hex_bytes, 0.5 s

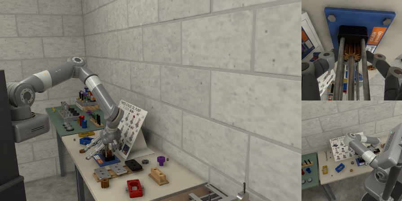R -263 584 1433, -24 87 44, -88 0 -47, 45, tips 0 -35 176, 30 123 159, 0 33 178, -30 122 159. Base. Camera 645, -1 21 98, 100 3 0

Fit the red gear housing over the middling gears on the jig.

7838017237D88287B585580072F8018008077F48008DC80180080D7EF800800800
